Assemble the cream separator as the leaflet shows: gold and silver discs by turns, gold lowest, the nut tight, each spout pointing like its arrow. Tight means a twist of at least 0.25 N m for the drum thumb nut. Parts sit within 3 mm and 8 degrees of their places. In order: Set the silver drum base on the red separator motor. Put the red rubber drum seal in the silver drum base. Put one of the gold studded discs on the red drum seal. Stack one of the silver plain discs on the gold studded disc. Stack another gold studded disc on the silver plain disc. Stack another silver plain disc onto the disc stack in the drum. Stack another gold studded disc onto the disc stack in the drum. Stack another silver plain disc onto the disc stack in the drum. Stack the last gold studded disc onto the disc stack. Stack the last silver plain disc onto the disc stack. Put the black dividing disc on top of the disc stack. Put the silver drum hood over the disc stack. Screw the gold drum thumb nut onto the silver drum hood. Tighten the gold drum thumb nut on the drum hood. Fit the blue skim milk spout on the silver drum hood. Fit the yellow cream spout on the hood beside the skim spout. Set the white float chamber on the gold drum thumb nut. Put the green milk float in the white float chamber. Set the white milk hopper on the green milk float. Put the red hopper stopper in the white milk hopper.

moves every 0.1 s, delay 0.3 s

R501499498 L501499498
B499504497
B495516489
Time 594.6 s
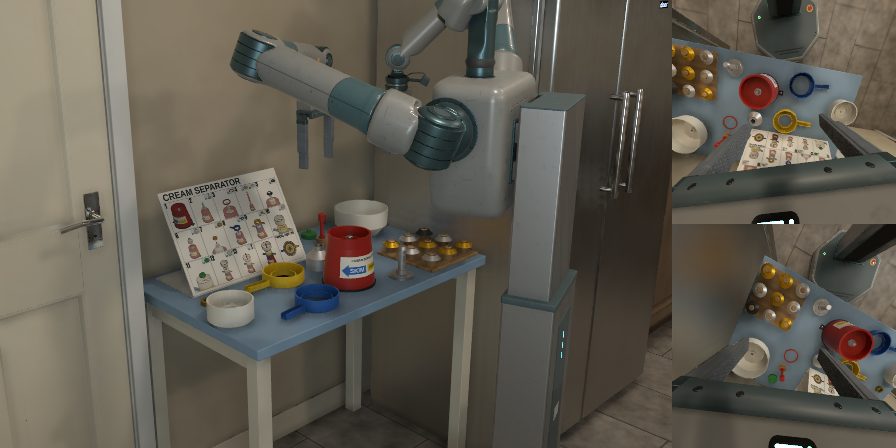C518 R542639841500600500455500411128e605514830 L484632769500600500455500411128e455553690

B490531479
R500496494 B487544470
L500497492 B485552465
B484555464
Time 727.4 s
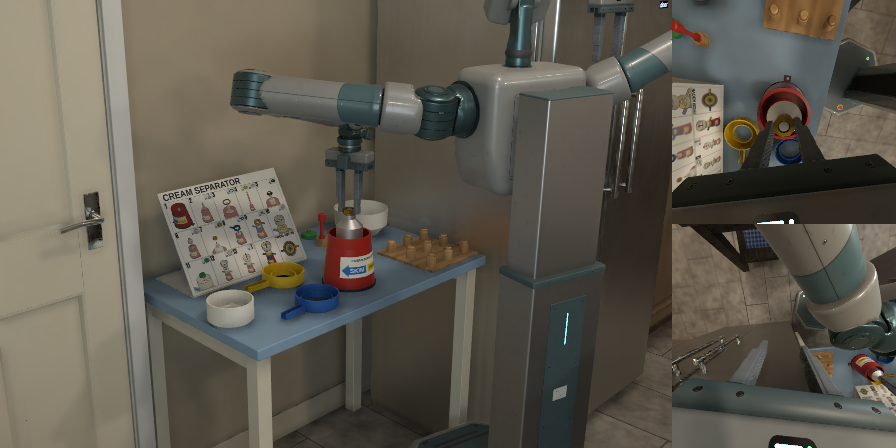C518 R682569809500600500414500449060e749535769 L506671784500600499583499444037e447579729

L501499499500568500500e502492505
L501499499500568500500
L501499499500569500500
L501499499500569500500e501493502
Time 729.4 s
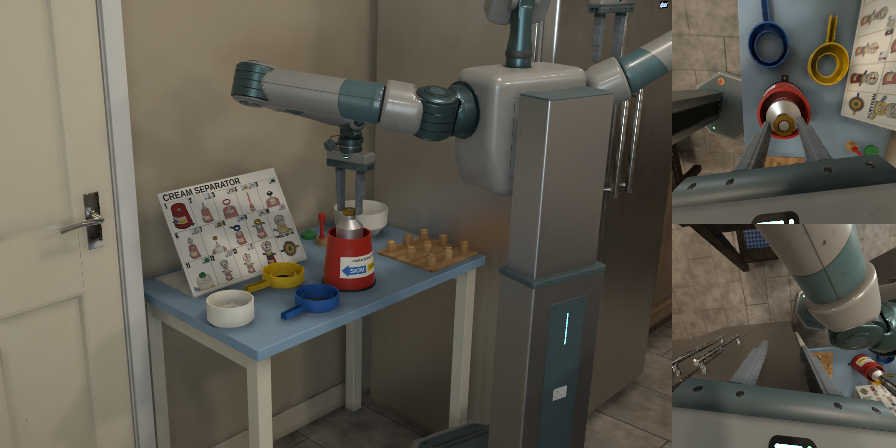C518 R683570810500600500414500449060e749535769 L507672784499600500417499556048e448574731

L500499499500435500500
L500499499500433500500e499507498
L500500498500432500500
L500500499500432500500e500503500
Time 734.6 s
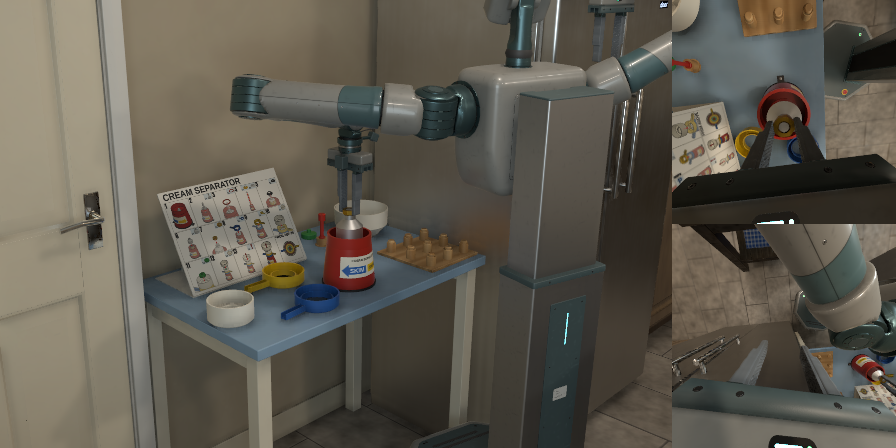C518 R683570810500600500414500449060e749535769 L506672784500600499566499424037e447582728

L500500499500567500500e501494503
L500500499500567500500
L500500499499567500500
L500500499499567500500e501494504
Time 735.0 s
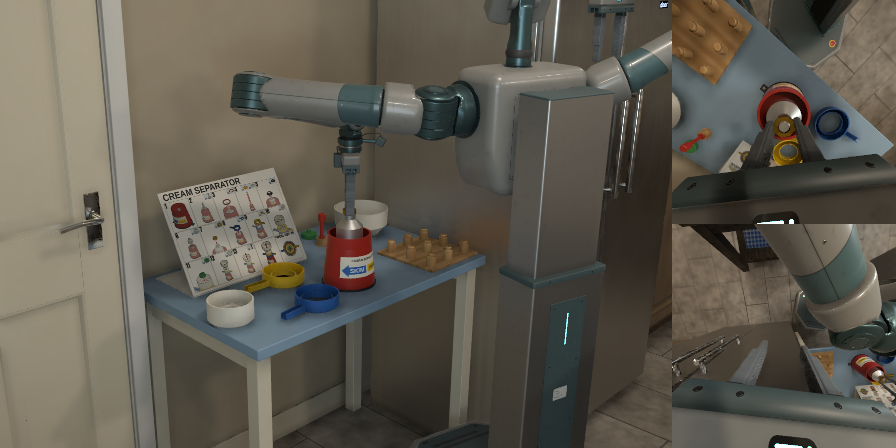C518 R683570810500600500414500449060e749535769 L506672784500600499494499400037e447580729

L500500499500567500500
L500500499500567500500e501492502
L500500499500567500500
L500500499500567500500
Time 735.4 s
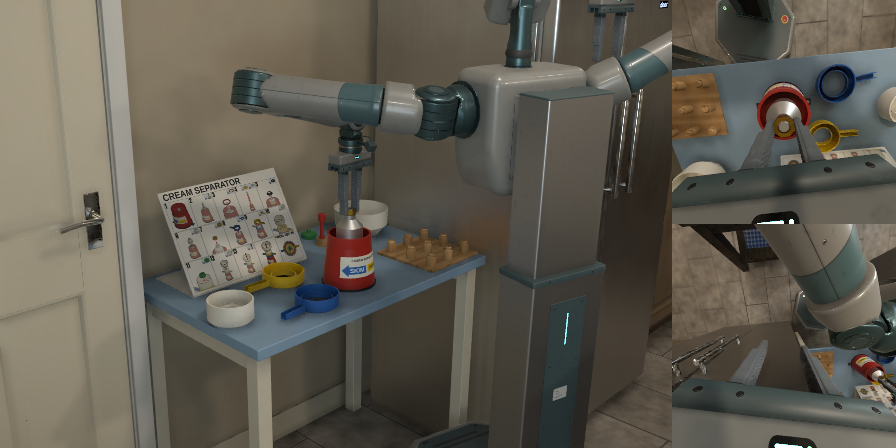C518 R683570810500600500414500449060e749535769 L506672784499600500420499441037e447578730

L500500499500567500500e502492503
L500500499500564500500
L500500499500549501500
L500500499500530501511
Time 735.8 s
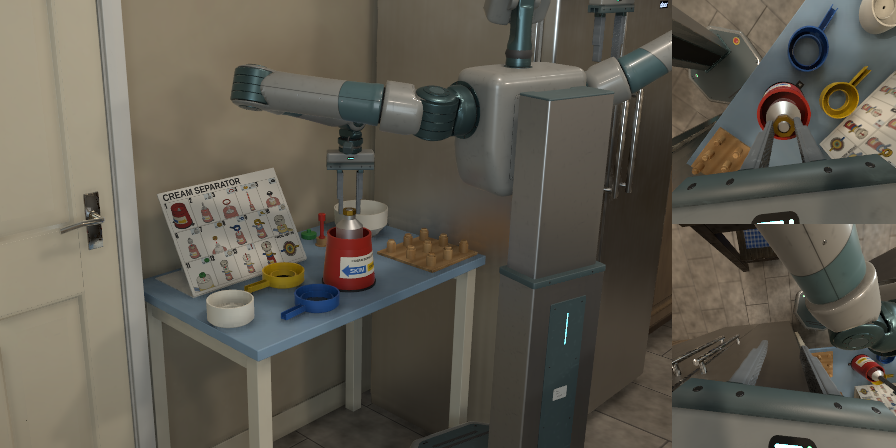C518 R683569810500600500414500449060e749535769 L506672784500600500400500504037e448576730

L500500499500514500500
hold
hold
L500499499500497500500
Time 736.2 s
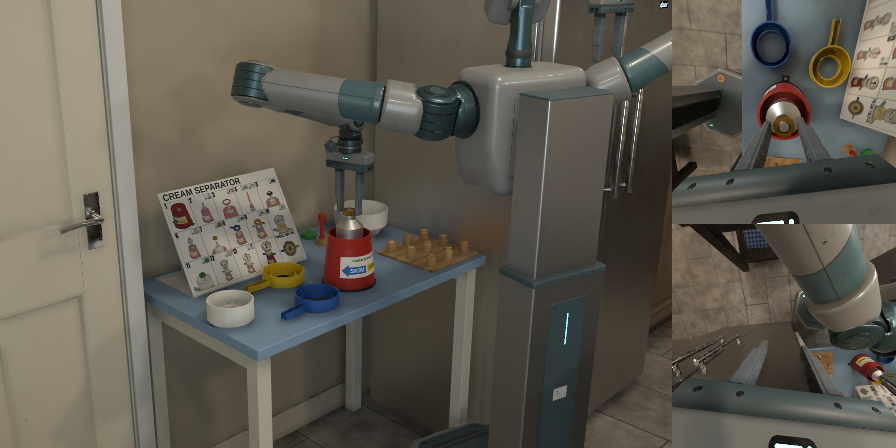C518 R683570810500600500414500449060e749535769 L506672784499600501416499554048e448574730

L500499499500478501500
L500499499500457501500
L501499499500441500500e500505501
L501499499500435500500
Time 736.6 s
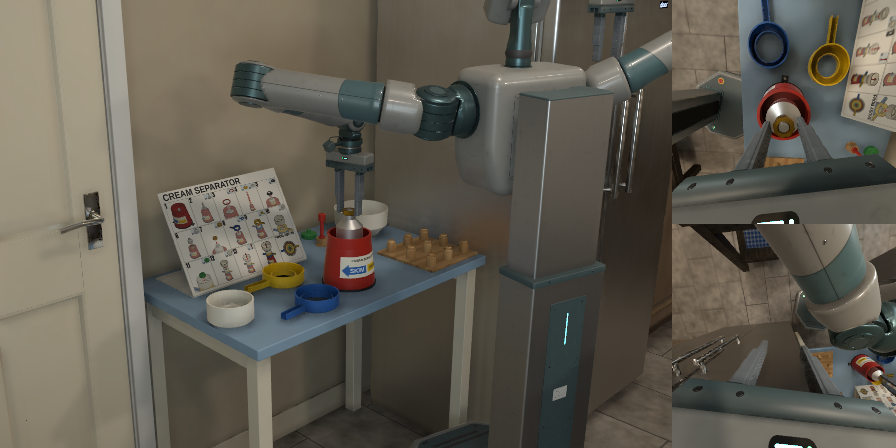C518 R682569809500600500414500449060e749535769 L506672784500600500414499551048e448574730

L501499499500433500500
L500500499500432500500e500505500
L500500499500432500500
L500500499500432500500
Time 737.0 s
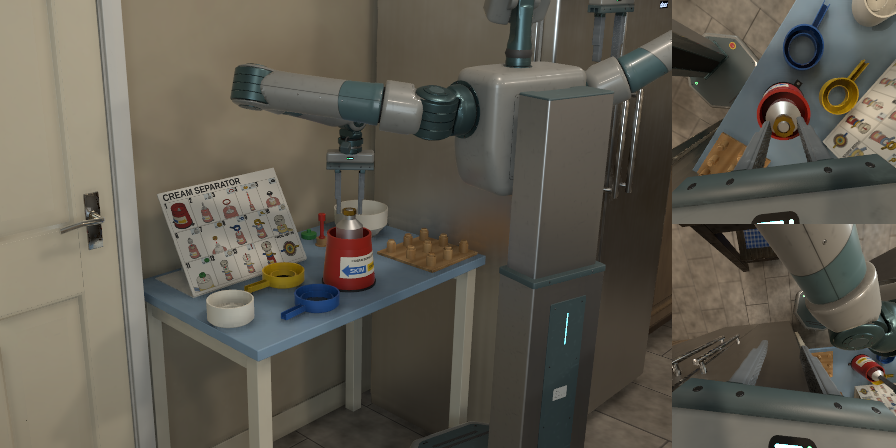C518 R682569810500600500414500449060e749535769 L506672784499600500400499493048e448576730

L501499499500433500500e499505498
L501499499500433500500
L501499499501432500500
L500499499501432500500e500505496
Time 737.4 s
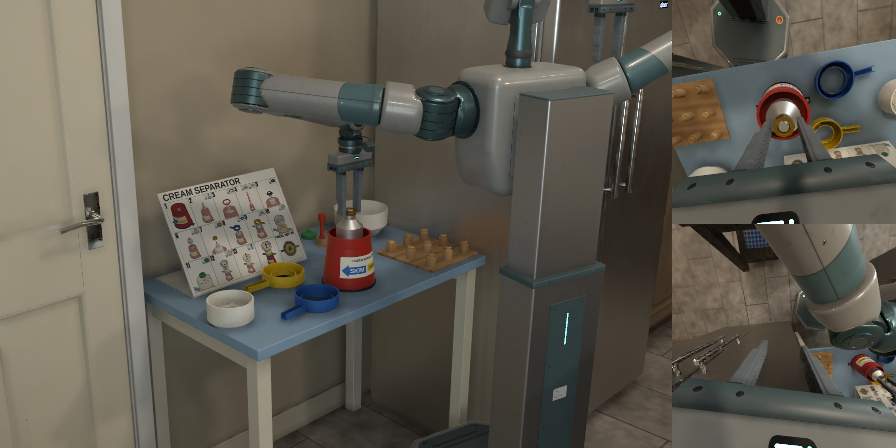C518 R683570810500600500414500449060e749535769 L506672784499600499435499424048e447578730

L501500499500432500500
L500499499500433500500
L501499499500432500500e499506497
L500499499500432500500
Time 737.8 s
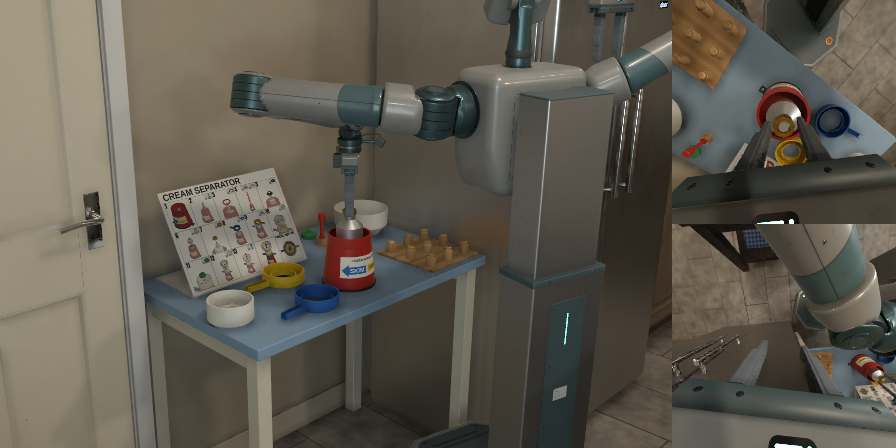C518 R682570810500600500414500449060e749535769 L506672784500600499507499400048e447580729

L501500499500432500500e499505497
L500500499500433500500
L500500499500433501500e500502500
L500499499500432501500
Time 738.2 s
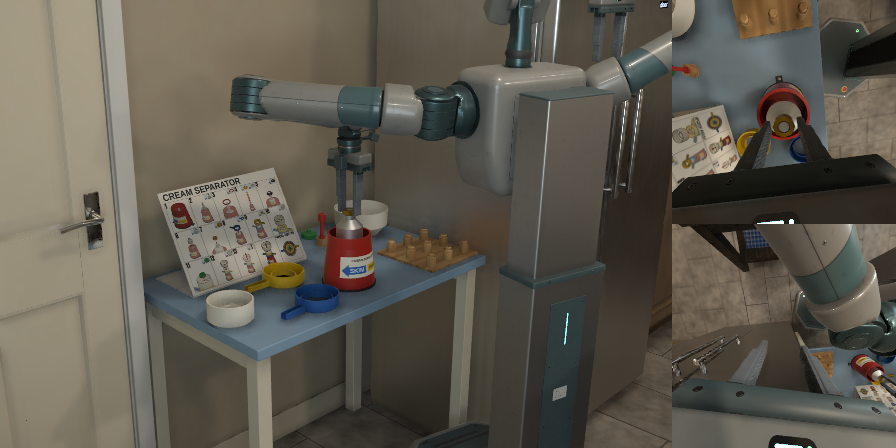C518 R682569810500600500414500449060e749535769 L506672784501600499576499435048e447582728

L501499500500432500500
L501499500500432500500e500505499
L501500499500432500500
L500499499500436501500
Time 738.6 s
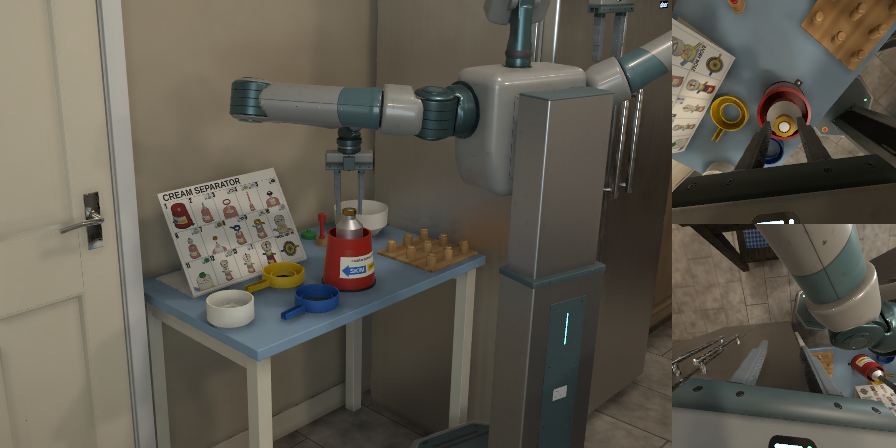C518 R682570810500600500414500449060e749535769 L506672784501600500600499507048e447583727

L500499499500454501500
hold
hold
L501500500501498500500
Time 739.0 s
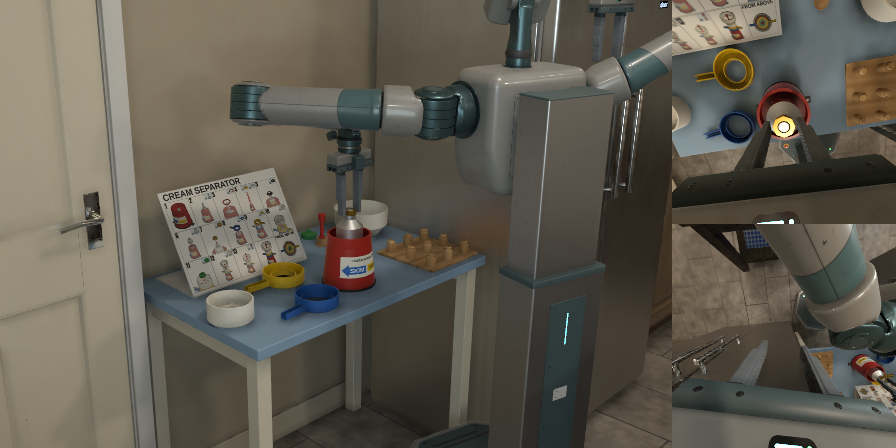C518 R682569810500600500414500449060e749535769 L506672784501600500567499574048e447585726

hold
hold
L500499499
L500499499500500500482
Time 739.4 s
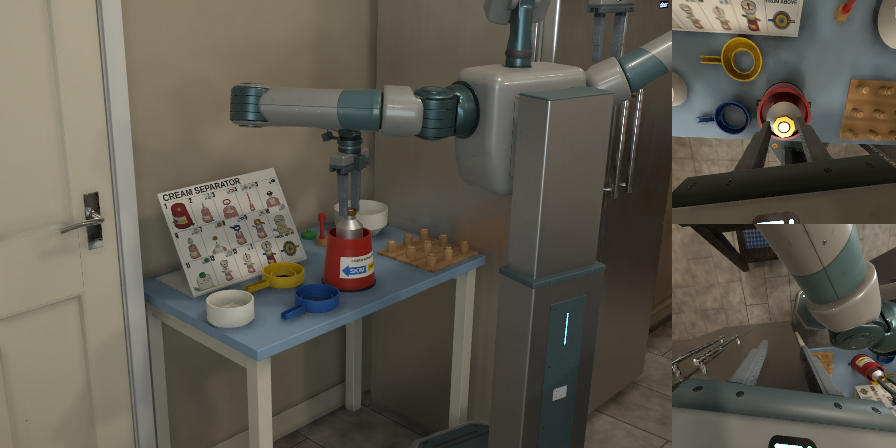C518 R682570810500600500414500449060e749535769 L506672784500600501556499583048e446586726

hold
hold
hold
L501499499500512500500e500497501
L501499499500532500500
